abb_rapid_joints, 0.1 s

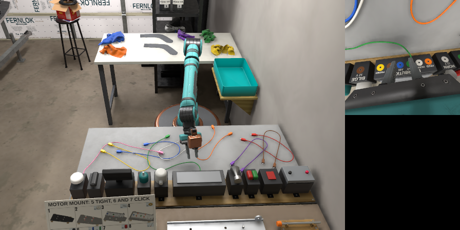R joints 0 4 102 16 40 -28, 817 38 92, 56 18 -81, -31 95 0, 32. Camera 1807 2 1209, -76 -6 -65, -9 100 1
MoveAbsJ [0.2,4.3,102.3,16.5,39.8,-27.7], vmax, fine, tool0;
g_MoveTo 32.2;

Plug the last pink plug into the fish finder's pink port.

MoveAbsJ [8.7,0.1,107.0,30.0,48.4,-55.5], vmax, fine, tool0;
